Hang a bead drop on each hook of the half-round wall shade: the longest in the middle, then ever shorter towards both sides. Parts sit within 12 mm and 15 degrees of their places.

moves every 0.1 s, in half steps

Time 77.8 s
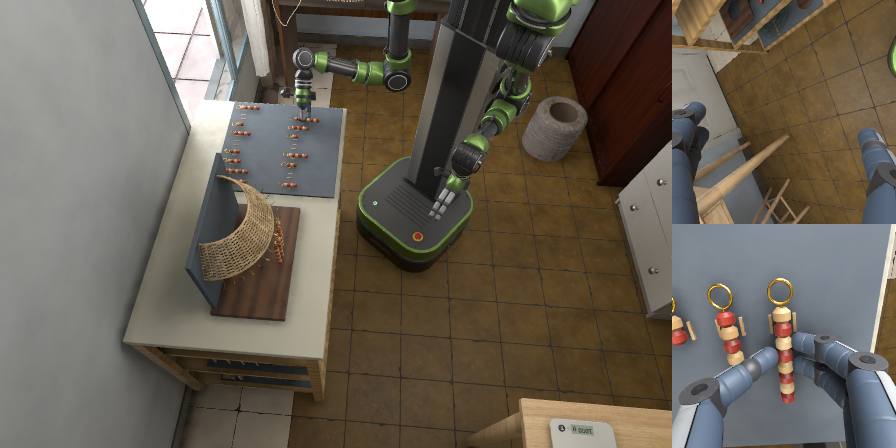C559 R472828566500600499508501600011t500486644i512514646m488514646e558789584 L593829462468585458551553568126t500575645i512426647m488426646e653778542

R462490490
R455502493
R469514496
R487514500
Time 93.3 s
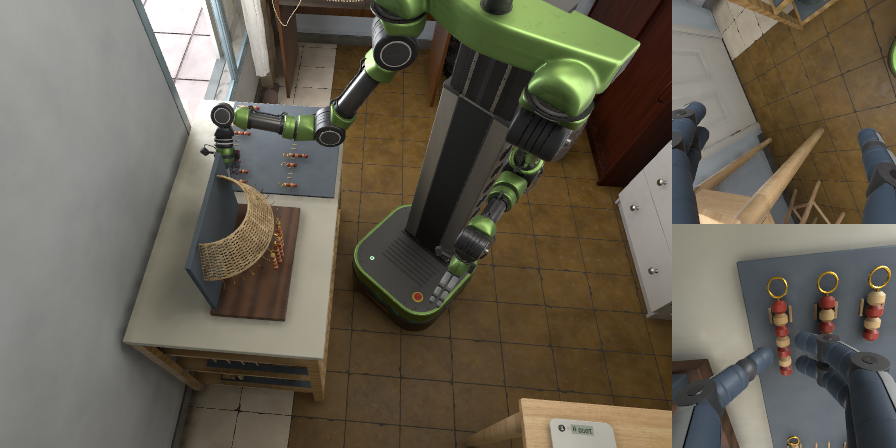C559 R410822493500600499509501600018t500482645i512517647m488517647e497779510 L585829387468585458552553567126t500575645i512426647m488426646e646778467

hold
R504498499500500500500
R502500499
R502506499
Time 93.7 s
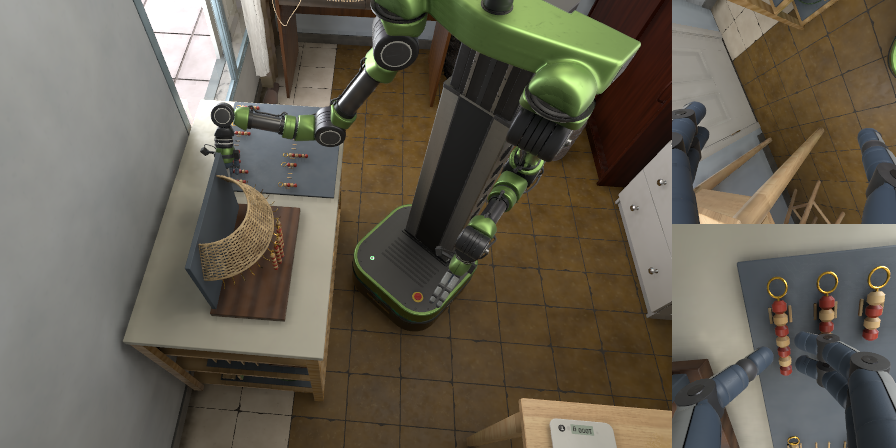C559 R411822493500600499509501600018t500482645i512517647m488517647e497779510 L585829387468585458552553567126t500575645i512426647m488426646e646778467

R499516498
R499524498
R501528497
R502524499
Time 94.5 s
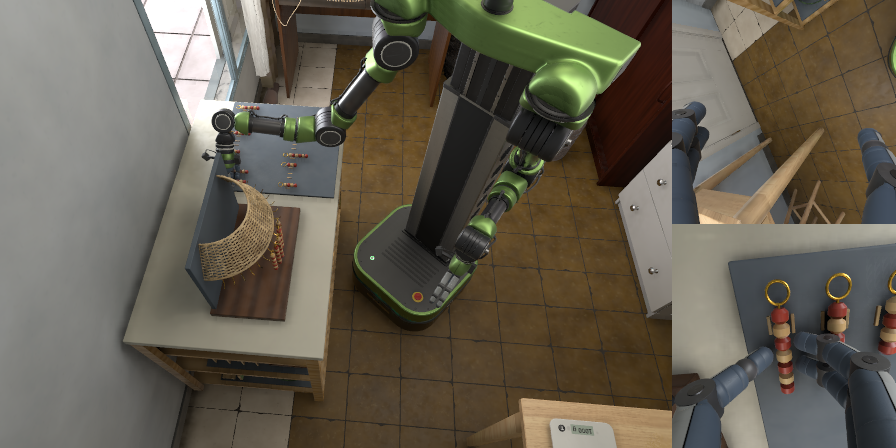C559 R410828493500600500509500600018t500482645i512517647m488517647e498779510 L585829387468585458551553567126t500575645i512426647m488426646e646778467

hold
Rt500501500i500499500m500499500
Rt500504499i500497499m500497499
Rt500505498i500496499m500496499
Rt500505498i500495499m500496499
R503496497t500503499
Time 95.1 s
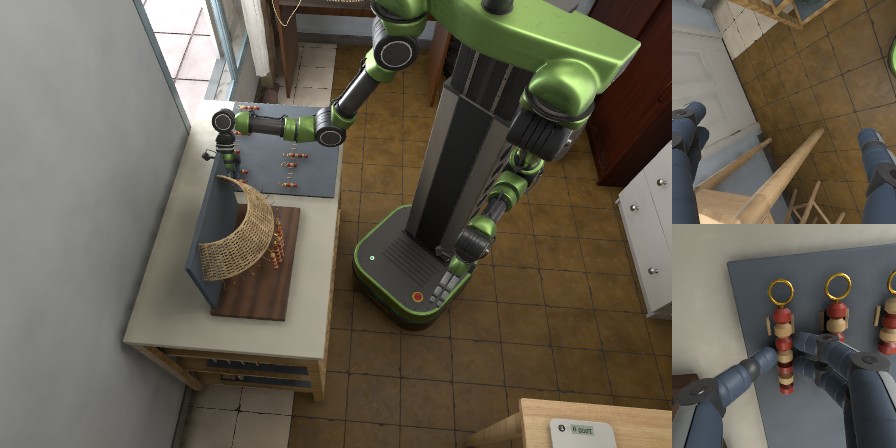C559 R410829493500600500509500600013t500486644i512516646m488514646e498779510 L585829387468585458552553567126t500575645i512426647m488426646e646778467

R501488491
R487486488t500502500
R464488488t500503499m500498499
R457500492
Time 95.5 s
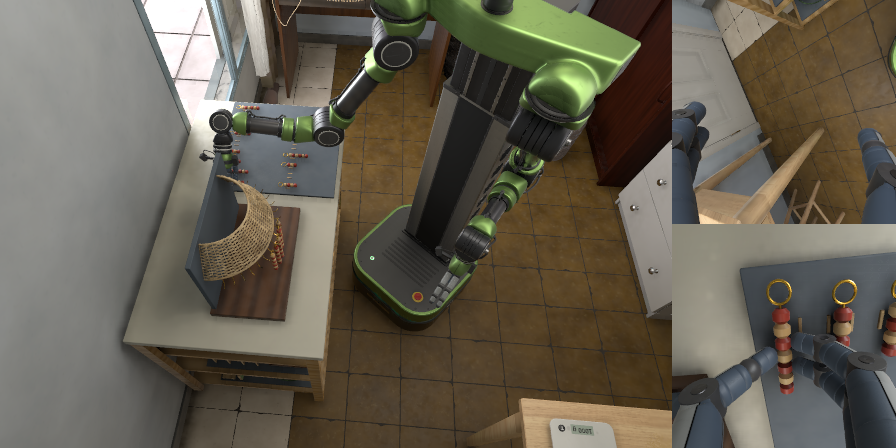C559 R408827491500600500509500600011t500486644i512514646m488514646e495778509 L585829387468585458551553567126t500575645i512426647m488426646e646778467

R471512496m500497499
R489512500
R500500500
R503482501
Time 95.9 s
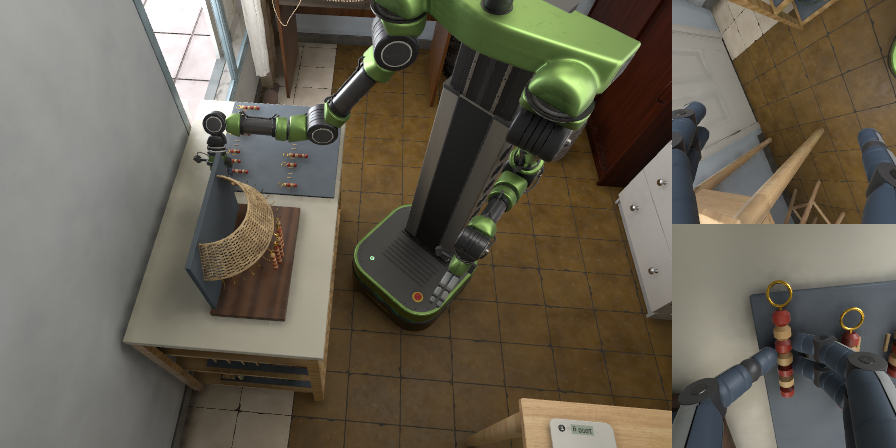C559 R404829491500600500509500600010t500486644i512514646m488513646e491776509 L585829387468585458551553567126t500575645i512426647m488426646e646778467

R503460501m500498500
R503456501
R503470501
hold
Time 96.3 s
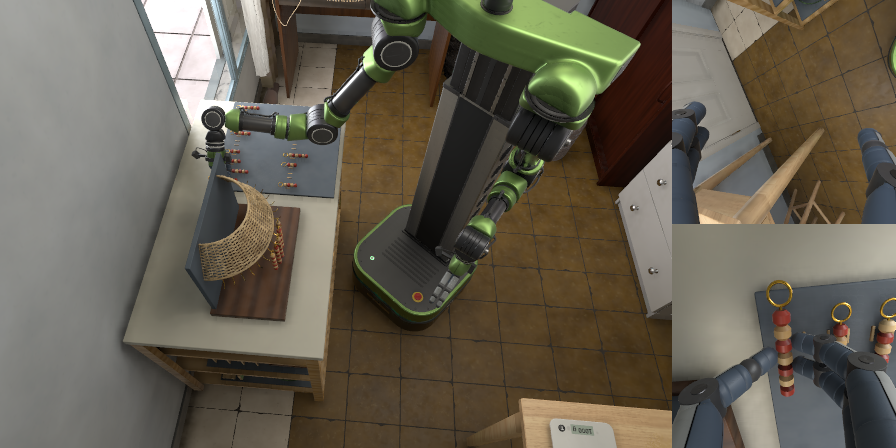C559 R404823491500600499509501600011t500486644i512514646m488514646e491776509 L585829387468585458552553567126t500575645i512426647m488426646e646778467

R502494499
hold
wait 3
R504496499
hold
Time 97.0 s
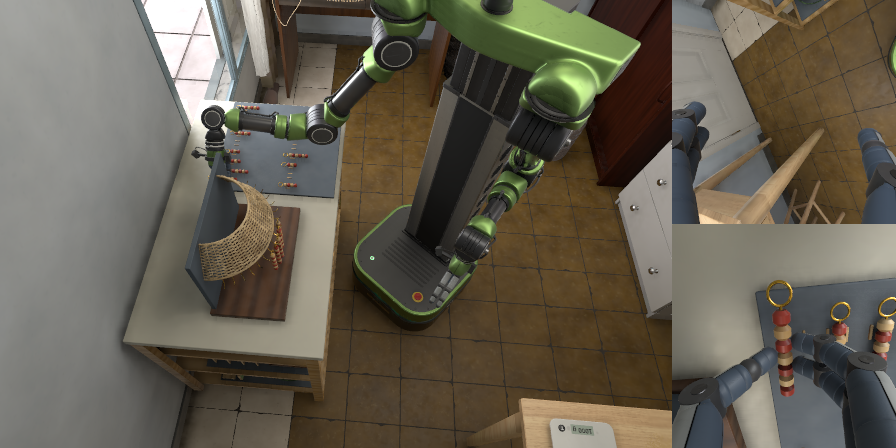C559 R404822491500600499509501600011t500486644i512514646m488514646e491775509 L585829387468585458552553567126t500575645i512426647m488426646e646778467

hold
hold
R499492504500504511500
R496484508497508522500t500502500
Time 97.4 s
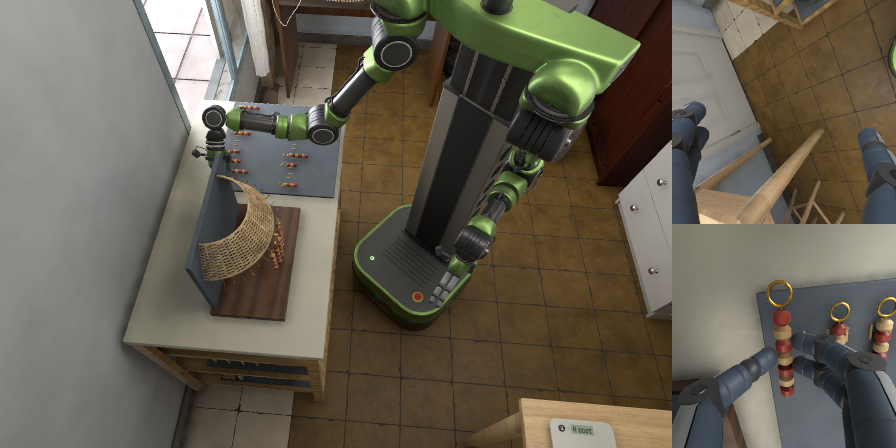C559 R403822491497600499510501599011t500486644i512514646m488514646e492776509 L585829387468585458552553567126t500575645i512426647m488426646e646778467

R494476513495512534500t500501500i500499500
R493472515495512540500
R493472517496514542500
R495474517496514542500
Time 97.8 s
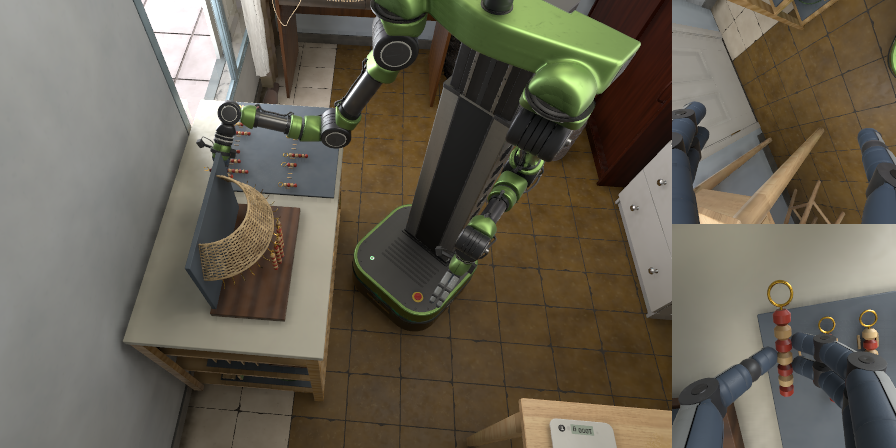C559 R401817494473596497517507598011t500486644i512515646m488514646e502781510 L585829387468585458551553567126t500575645i512426647m488426646e646778467

R498478518496516542500
R500482517495516544500
R502486516497516544500
R504488516497516544500
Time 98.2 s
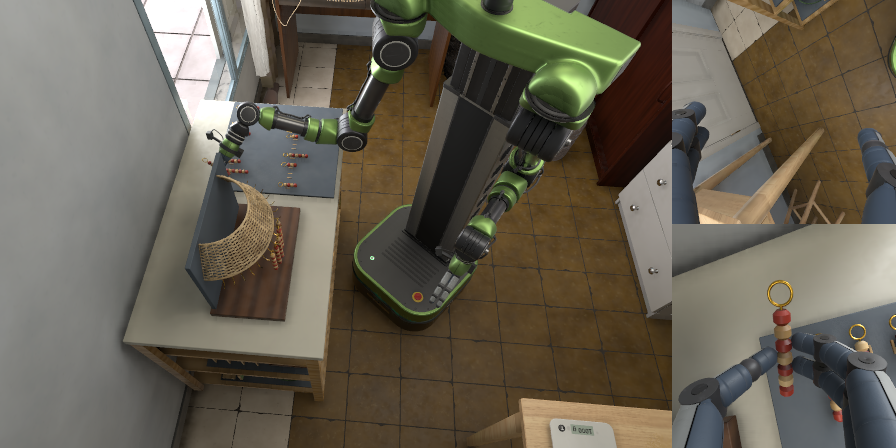C559 R400814497448586499524516596011t500486644i512515646m488514646e516786511 L585829387468585458552553567126t500575645i512426647m488426646e646778467

R507492514498516543500
R511494513498516543500
R516496509498518543500
R519496506500518542500
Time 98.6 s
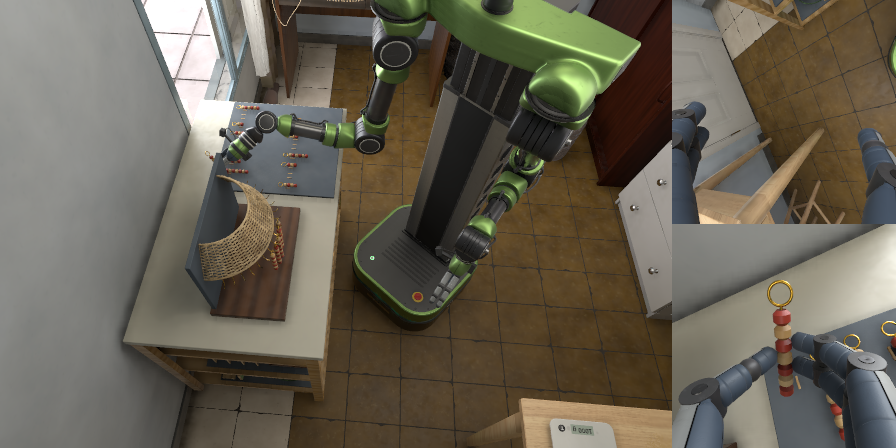C559 R401813499428569504529524593011t500486644i512515646m488514646e530789510 L585829387468585458552553567126t500575645i512426647m488426646e646778467

R522498503502520542500
R525496499504520541500
R530496495506522540500
R535498492510524539500
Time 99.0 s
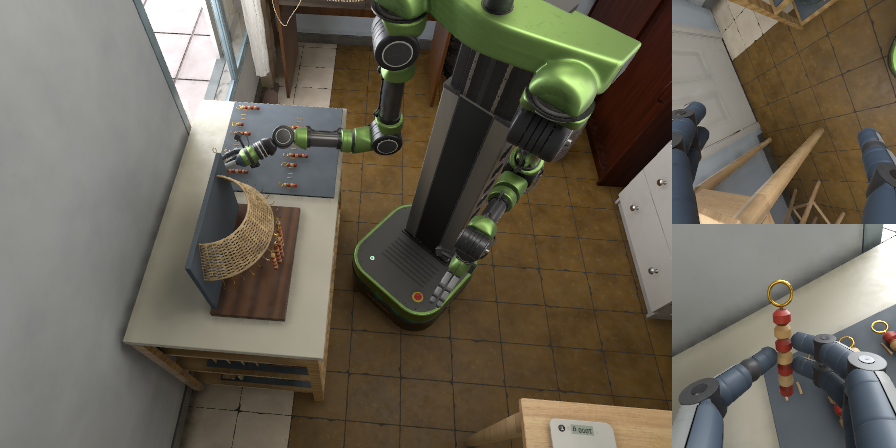C559 R405812499414548516533530589011t500486644i512515646m488514646e544790510 L585829387468585458551553567126t500575645i512426647m488426646e646778467

R542498487513526536500
R548498485516526533500
R555500480520526527500
R561500474523526522500
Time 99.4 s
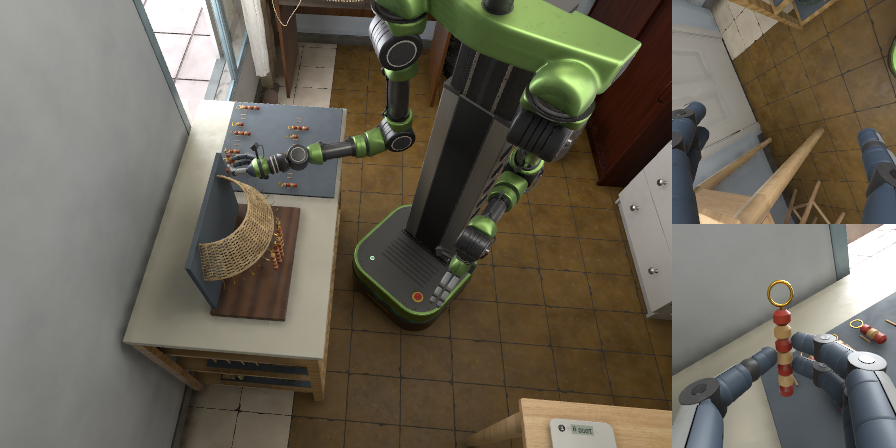C559 R414811496411529535542527586011t500486644i512515646m488514646e553789512 L585829387468585458551553567126t500575645i512426647m488426646e646778467

R570496464525522521500
R580494456524518519500
R588490449525512516500
R595488445523504511500
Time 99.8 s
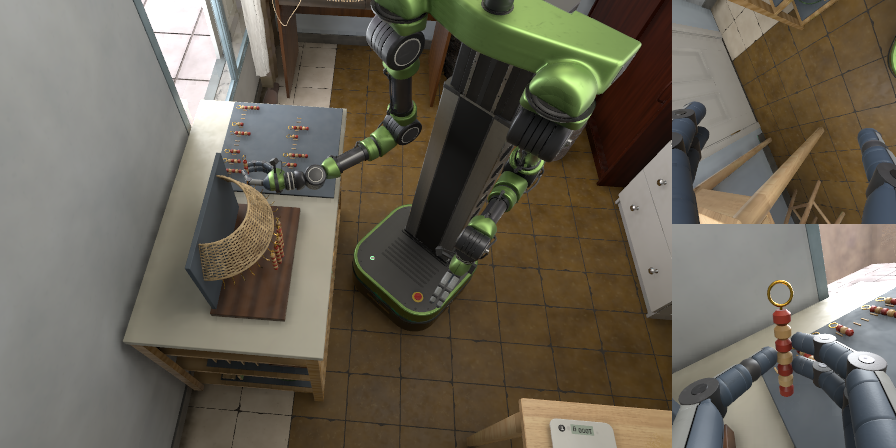C559 R429810488412512547548519585011t500486644i512515646m488514646e558788519 L585829387468585458551553567126t500575645i512426647m488426646e646778467

R597482439522488507500
R595478438520474501500
R585476440516464498500
R575472441514458497500
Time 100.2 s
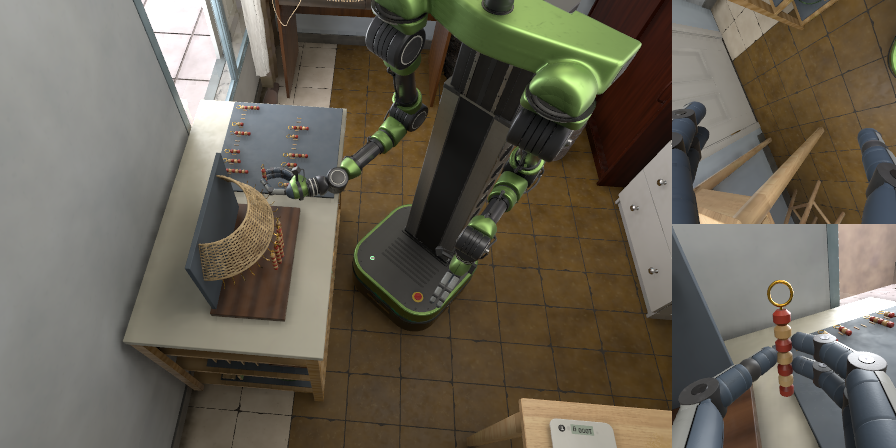C559 R445806477406507533534509594011t500486644i512515646m488514646e564784531 L585829387468585458551553567126t500575645i512426647m488426646e646778467

R564472441511456496500
R556470442509454497500
R549472440507454495500
R543474442505456496500
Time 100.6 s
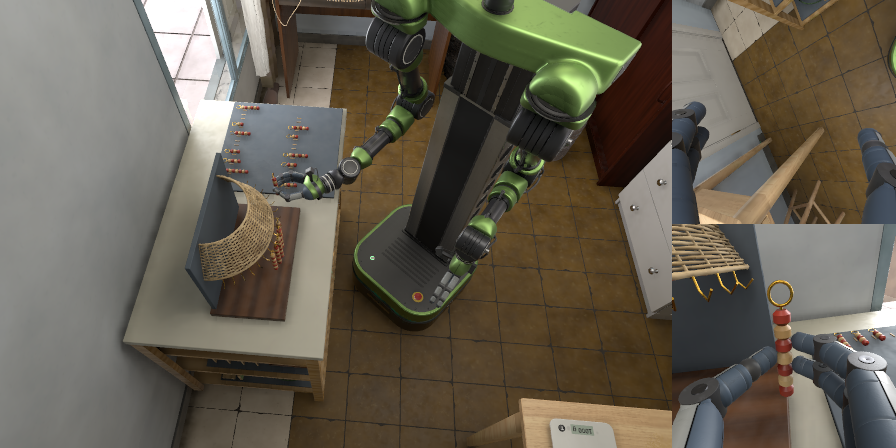C559 R455801466401508507507503600011t500486644i512515646m488514646e570780540 L585829387468585458551553567126t500575645i512426647m488426646e646778467

R534480447505462496500
R527488458505472496500
R523492464503476497500
R521492465502478499500
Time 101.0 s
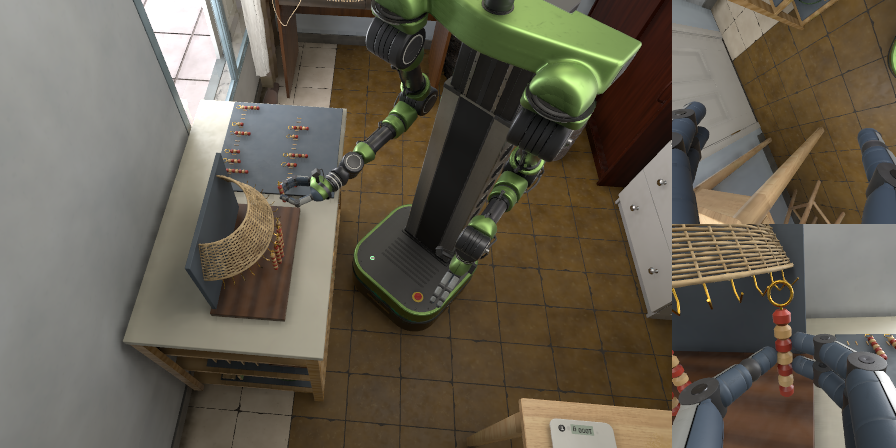C559 R461799458401510489489500599011t500486644i512515646m488514646e572778542 L585829387468585458551553567126t500575645i512426647m488426646e646778467

R528492454502474499500
R538492440503468501500
R543496429503464501500
R537498427503466501500
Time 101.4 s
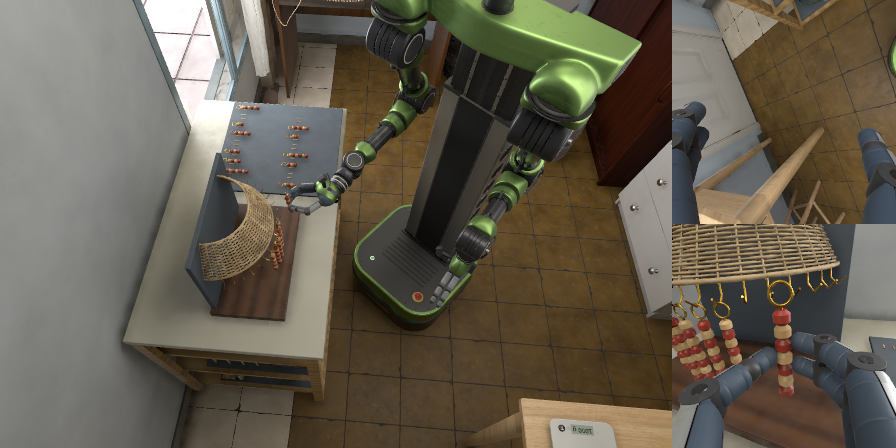C559 R467798446405510470470499595011t500486644i512515646m488514646e571778544 L585829387468585458551553567126t500575645i512426647m488426646e646778467

R525500444501476502500
R513500470
hold
R501500497500498500500
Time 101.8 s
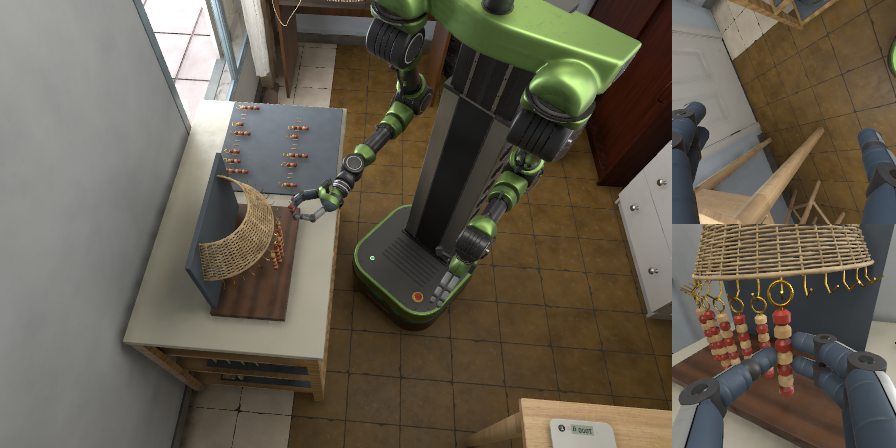C559 R470798441408510463463498593011t500486644i512515646m488514646e568779544 L585829387468585458551553567126t500575645i512426647m488426646e646778467

hold
hold
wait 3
R498500501
hold
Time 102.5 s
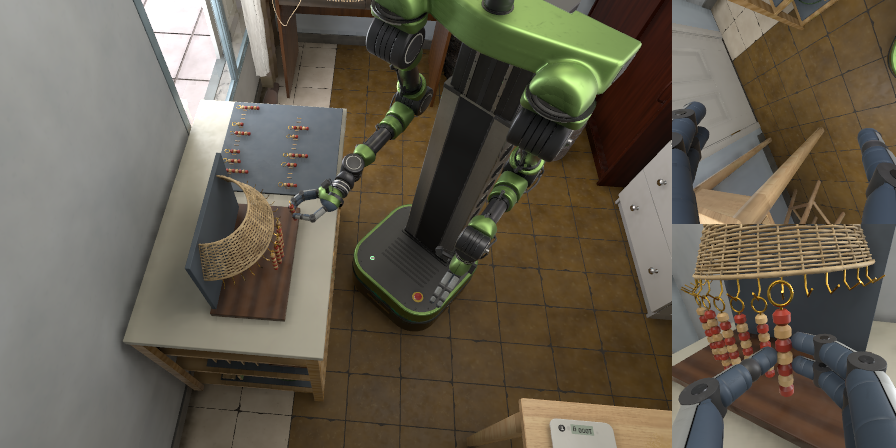C559 R470799441408510462462498593011t500486644i512515646m488514646e569779543 L585829387468585458551553567126t500575645i512426647m488426646e646778467

R498502501
hold
hold
hold
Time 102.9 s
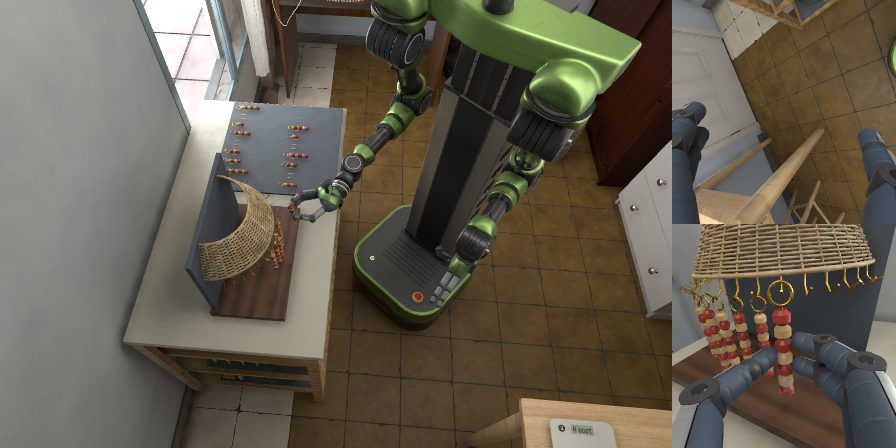C559 R469799441408510462462498593011t500486644i512515646m488514646e569779543 L585829387468585458551553567126t500575645i512426647m488426646e646778467

R485500495502500499500
R471500491
R464502488
R466504487
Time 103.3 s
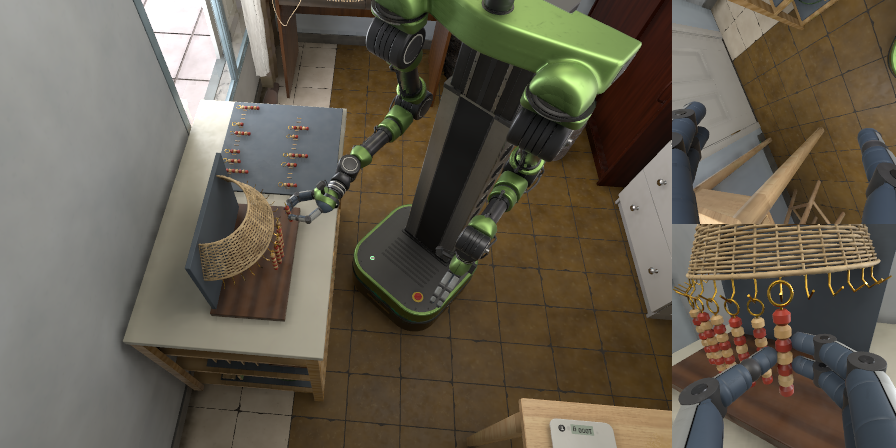C559 R465799439408510463462497592011t500486644i512515646m488514646e568781539 L585829387468585458551553567126t500575645i512426647m488426646e646778467

R470506487
R475508490
R480512492
R483514493
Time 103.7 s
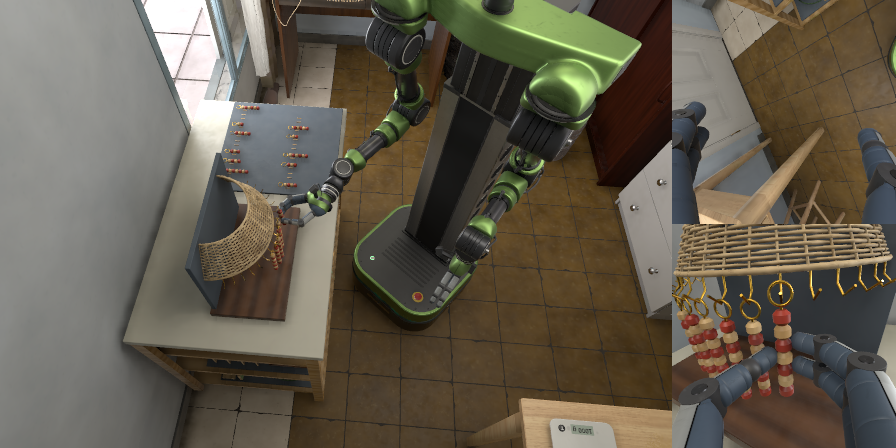C559 R460800437408510462462497592011t500486644i512515646m488514646e566783534 L585829387468585458551553567126t500575645i512426647m488426646e646778467

R485514495
R490514497
R496510499
hold
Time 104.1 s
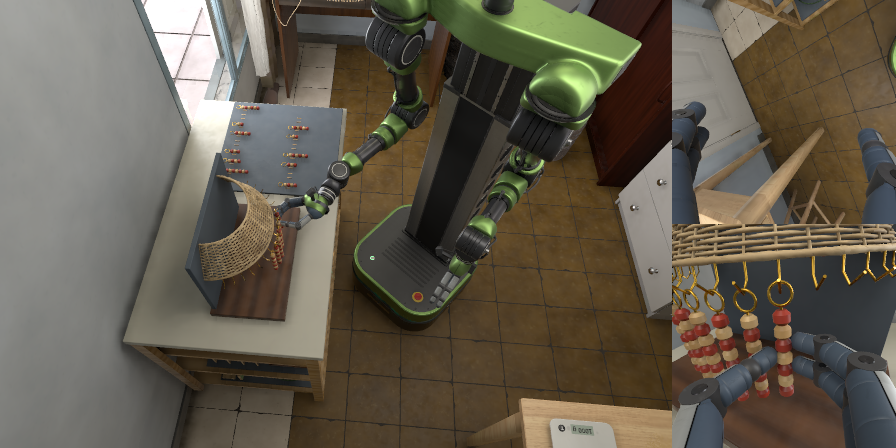C559 R458803436408510462462498592011t500486644i512515646m488514646e565784533 L585829387468585458551553567126t500575645i512426647m488426646e646778467

hold
hold
R503498501t500501500i500499500m500499500
R507498502t500499500i500499500m500499500
R515500505t500498500i500502500m500502500
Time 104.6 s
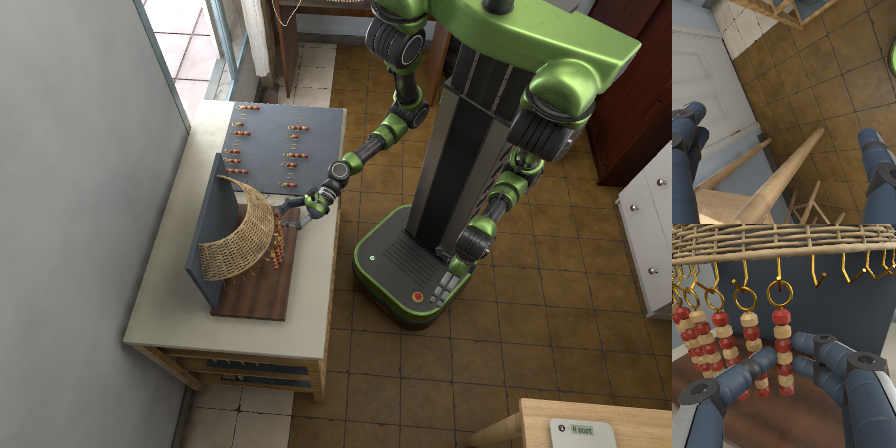C559 R459803437408510462462498592012t500485645i512515647m488514646e565783533 L585829387468585458551553567126t500575645i512426647m488426646e646778467

R526500512
R545500518
R559500523
R560500525502496495500t500499501m500501500
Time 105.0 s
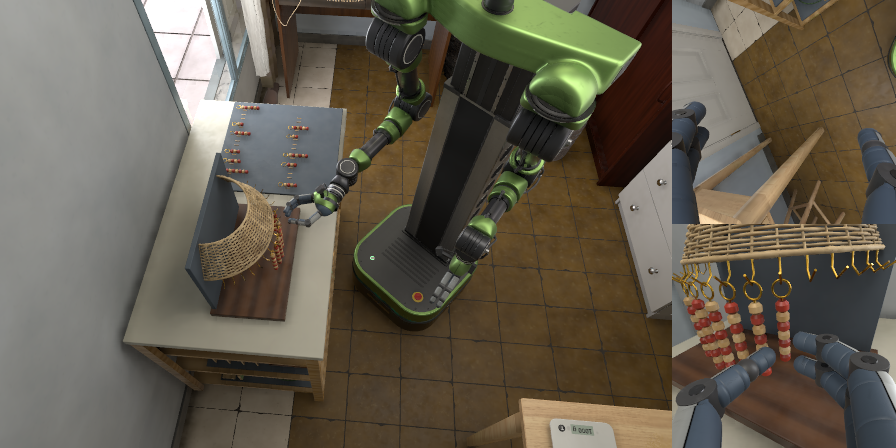C559 R467803440408511462462498592015t500484645i512516647m488515646e568781539 L585829387468585458551553567126t500575645i512426647m488426646e646778467

R551502522503492490500m500501500
R536500512503488484500t500498501
R525502506503488480500m500501500
R515504501507488478500
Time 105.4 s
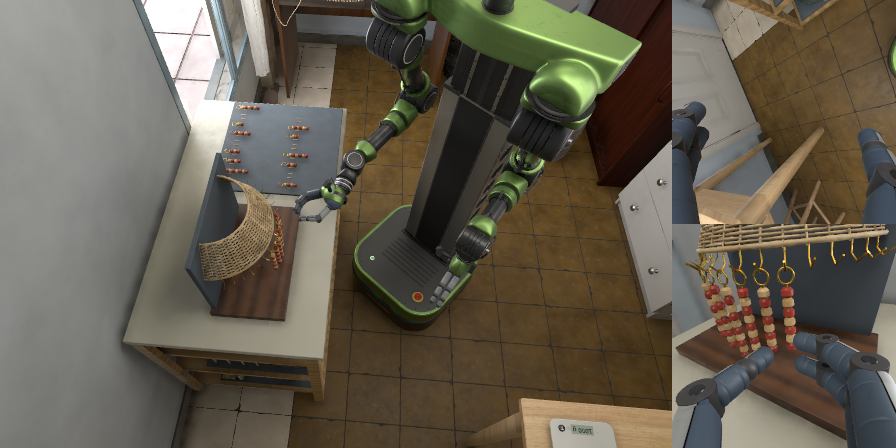C559 R474804442412521456455500590017t500482646i512517647m488516646e572777544 L585829387468585458551553567126t500575645i512426647m488426646e646778467

R509506497511490477500
R504508494513492478500
R497508492517494477500
R493508492519498476500
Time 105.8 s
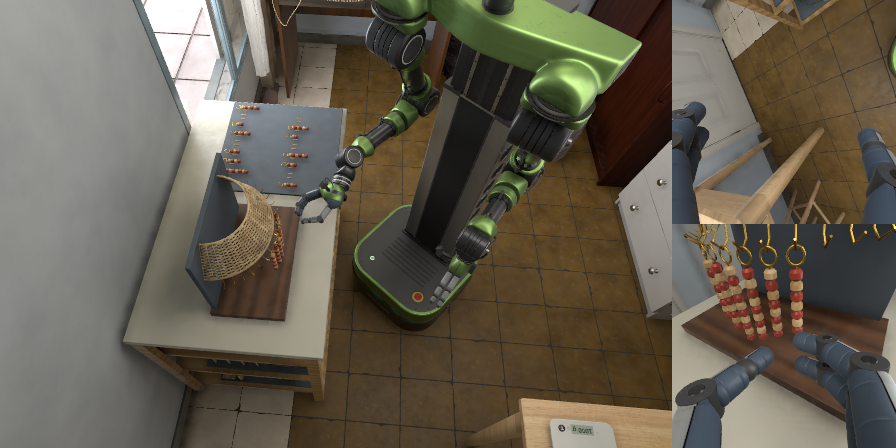C559 R475806441419537455451498587018t500482646i512517647m488517646e574778541 L585829387468585458551553567126t500575645i512426647m488426646e646778467

R487506494520502474500
R482504498521506471500
R477500502523510470500
R476498509525514468500
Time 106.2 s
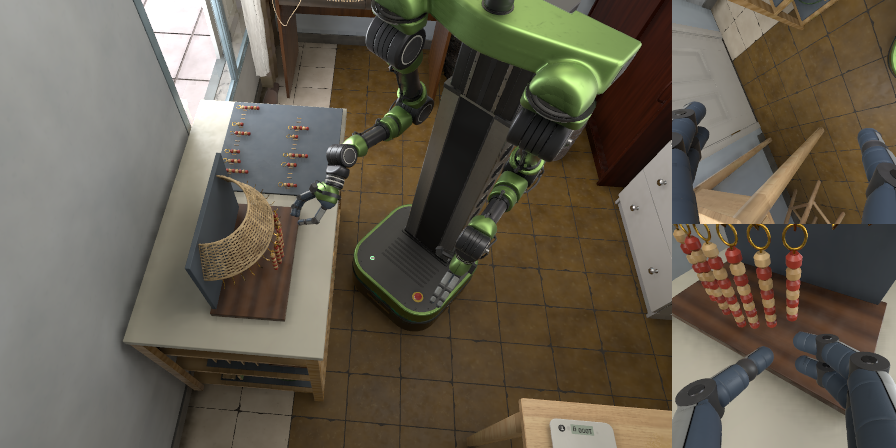C559 R472807441425556464454494588018t500482646i512517647m488517646e569781536 L585829387468585458551553567126t500575645i512426647m488426646e646778467

R474498516524518466500
R470498530521522465500
R466498542518526466500
R462502560516528467500
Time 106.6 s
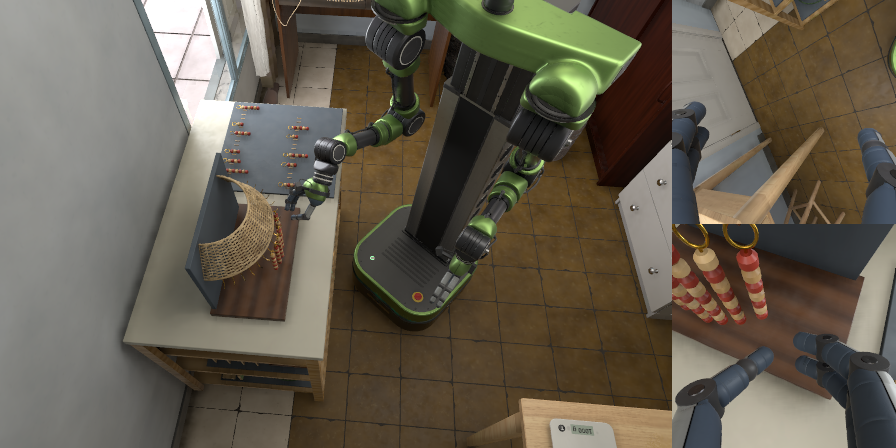C559 R466807447436575482465492593018t500482646i512517647m488517646e561786527 L585829387468585458551553567126t500575645i512426647m488426646e646778467

R459506574512528468500
R452510590507528468500
R443514597506528468500
R432518601503526467500
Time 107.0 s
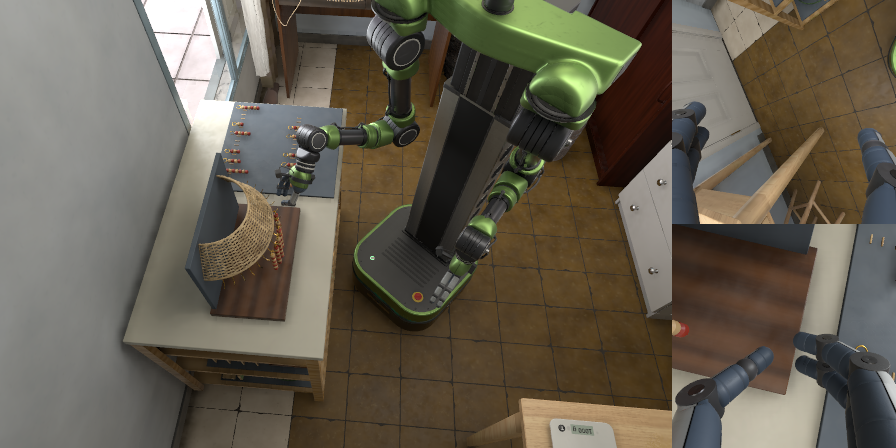C559 R457809463451587496480493598018t500482646i512517647m488517646e556788517 L585829387468585458551553567126t500575645i512426647m488426646e646778467

R423522598501526468500
R413524595501524468500
R407524591499522468500
R404524588497520469500
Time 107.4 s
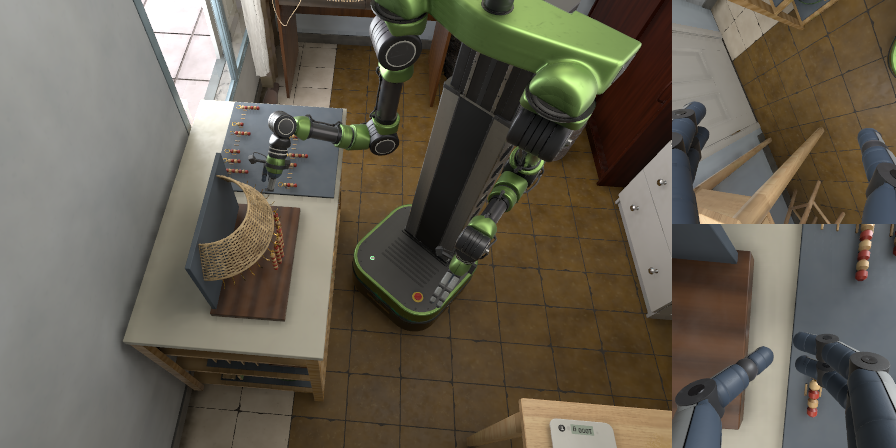C559 R441814480469595502493496600018t500482646i512517647m488517646e540790509 L585829387468585458551553567126t500575645i512426647m488426646e646778467

R401524586498520471500
R402522582498518471500
R404520577497516474500
R411518570496514476500
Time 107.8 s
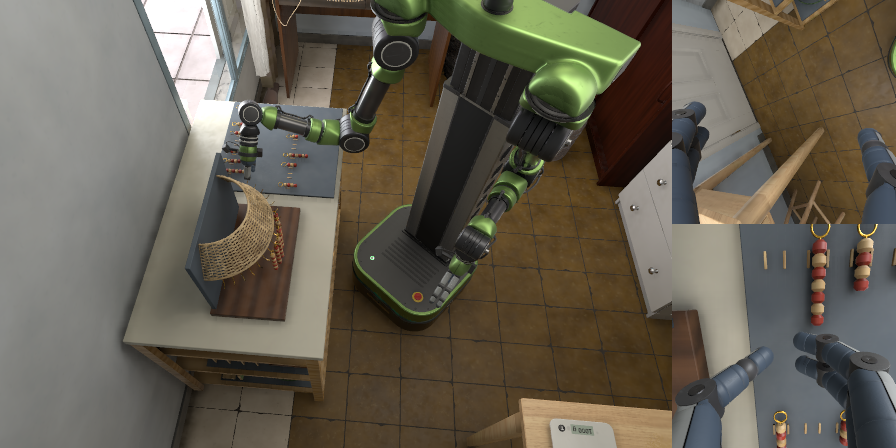C559 R424819495488599502503499600018t500482646i512517647m488517646e517787510 L585829387468585458551553567126t500575645i512426647m488426646e645778467

R421514563496512478500
R434512552498510482500
R448508540497508486500
R470504522
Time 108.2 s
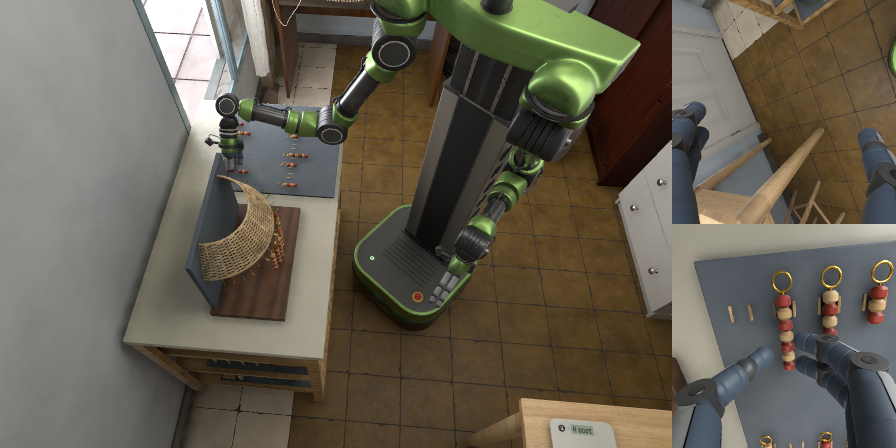C559 R412821504500600500509500600018t500482646i512517647m488517646e500780513 L585829387468585458552553567126t500575645i512426647m488426646e646778467

hold
hold
hold
hold
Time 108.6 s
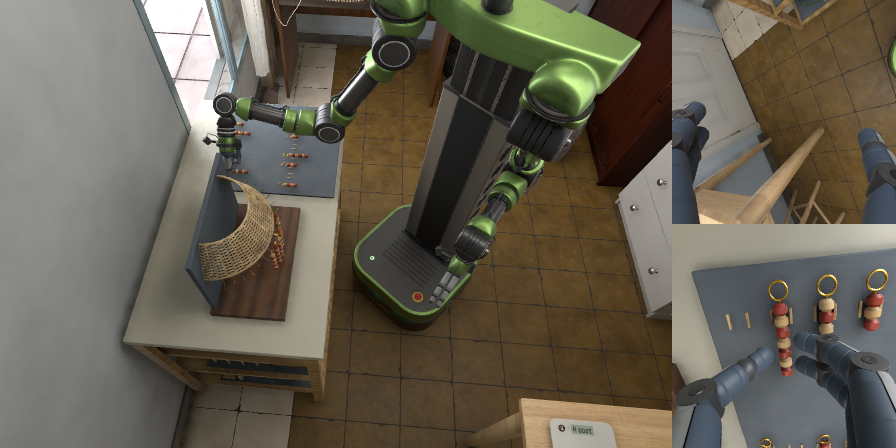C559 R411821504500600500510500600018t500482646i512517647m488517646e498779514 L585829387468585458552553567126t500575645i512426647m488426646e646778467

hold
R504498501
hold
hold
R504496499
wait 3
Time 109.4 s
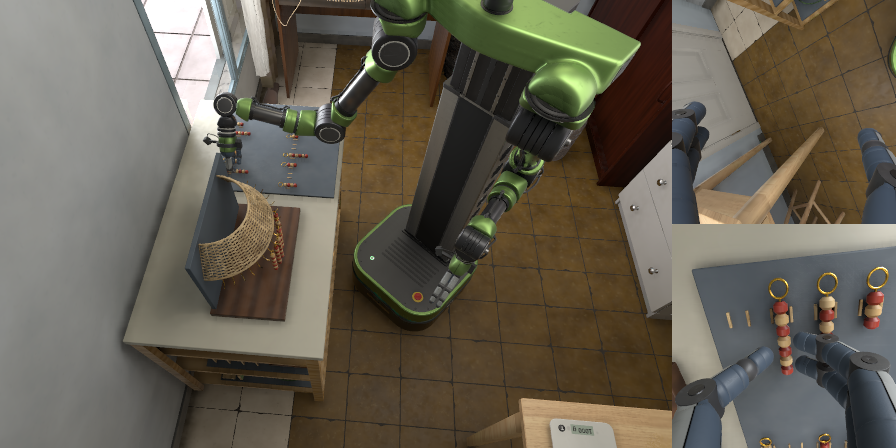C559 R411821504500600500510500600018t500482646i512517647m488517646e498779514 L585829387468585458552553567126t500575645i512426647m488426646e646778467

R503512501500498500500
R500524500
R500532500
R502528499
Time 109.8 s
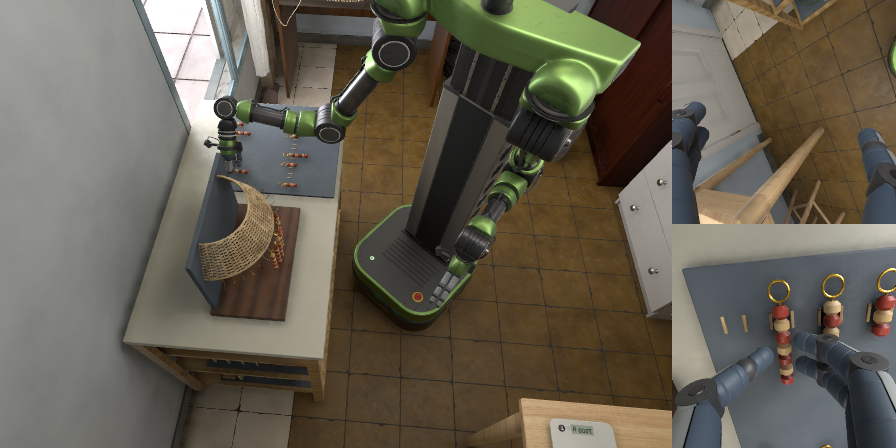C559 R411826504500600500509500600018t500482646i512517647m488517646e498779514 L585829387468585458552553567126t500575645i512426647m488426646e646778467

R503522501
R503514501
R503506501500500500500
hold
hold
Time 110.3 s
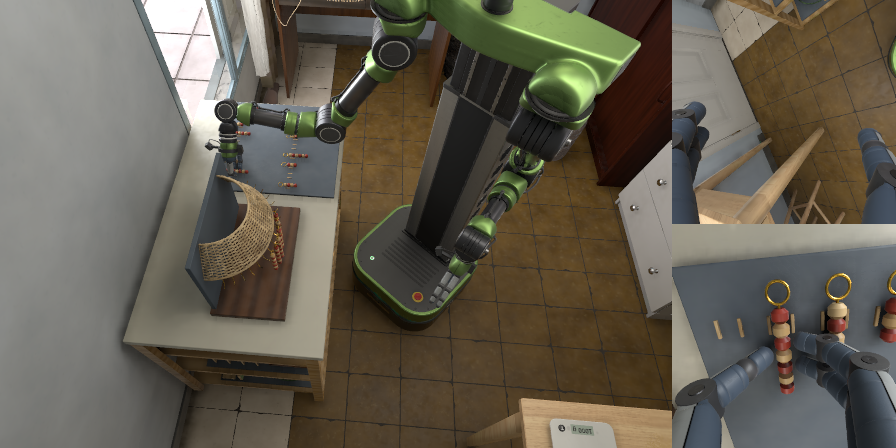C559 R411828504500600500509500600018t500482646i512517647m488517646e498780514 L585829387468585458552553567126t500575645i512426647m488426646e646778467

Rt500504500i500496500m500497500
Rt500503499i500498499m500499500
Rt500506498i500496499m500497499
Rt500506498i500496499m500496499
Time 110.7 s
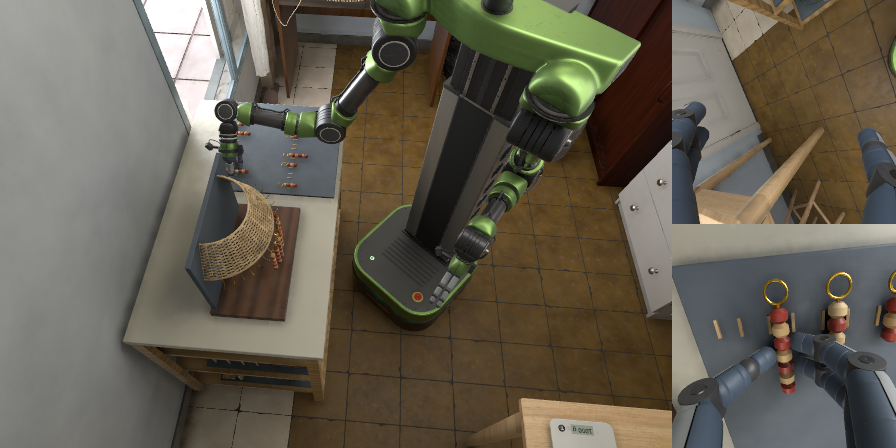C559 R411829504500600500509500600012t500485645i512514646m488515646e498780514 L585829387468585458552553567126t500575645i512426647m488426646e646778467

hold
hold
R501496497i500497499
R501490496
R497484491
